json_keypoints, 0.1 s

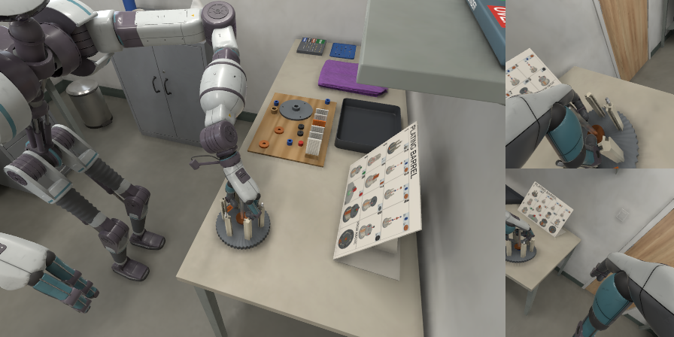R 515 -496 340, 0 0 -100, 100 0 0, 119, tips 21 -14 152, 30 130 154, 6 130 155. L 731 -94 82, -5 -6 -100, -91 42 2, 21, tips 25 -28 134, 25 -85 136, 9 -55 79. Base. Camera 915 -585 844, -20 65 -73, 96 27 -2
{"right": {"points": [515.2, -496.1, 459.6, 445.7, -496.1, 339.7, 584.7, -496.1, 339.6], "thumb": [21.3, -13.6, 151.9], "index": [30.0, 129.6, 153.6], "middle": [5.7, 130.3, 154.5]}, "left": {"points": [736.2, -85.9, 201.2, 711.9, -84.9, 81.9, 749.6, -102.2, 81.3], "thumb": [24.9, -28.5, 133.9], "index": [25.2, -85.5, 135.6], "middle": [8.8, -55.2, 79.3]}, "base": [0.0, 0.0, 0.000]}

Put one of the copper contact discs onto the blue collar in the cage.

{"right": {"points": [515.3, -496.1, 459.6, 445.8, -496.1, 339.7, 584.8, -496.0, 339.6]}, "left": {"points": [736.4, -85.8, 201.3, 711.1, -84.4, 82.0, 750.6, -102.5, 81.3], "thumb": [25.0, -27.6, 133.9], "index": [25.2, -89.3, 135.6], "middle": [8.8, -53.8, 86.9]}, "base": [0.1, 0.0, 0.000]}
